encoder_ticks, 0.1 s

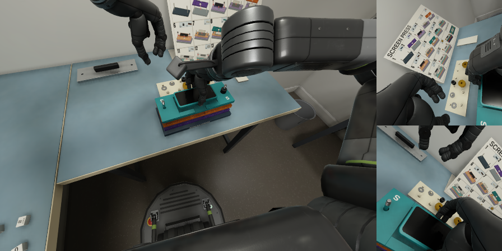R joints 121 45 -89 131 72 -84 79, 448 -109 104, 0 0 -100, 99 16 0, 59, tips 15 9 124, 23 82 125, 6 82 125, -10 43 56, -22 42 51. L joints 123 29 -81 102 -90 74 -144, 506 3 201, 0 0 -100, -76 66 0, 28, tips 15 -26 124, 24 -68 126, 7 -68 126, -10 -40 66, -22 -39 59. Torso joints 145. Base. Camera 179 -17 400, 47 -13 -87, -20 -98 5
3420,2561,1033,3544,2862,1096,2947,59,15,9,124,23,82,125,6,82,125,-10,43,56,-22,42,51,3449,2374,1129,3204,1024,2890,415,28,15,-26,124,24,-68,126,7,-68,126,-10,-40,66,-22,-39,59,145,0,0,2048

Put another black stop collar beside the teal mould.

3412,2562,1028,3554,2851,1097,2956,44,17,32,121,22,71,124,6,72,124,-11,42,56,-21,42,51,3449,2374,1128,3204,1024,2890,415,27,15,-25,124,24,-69,126,7,-69,126,-10,-40,65,-21,-40,59,145,0,0,2048
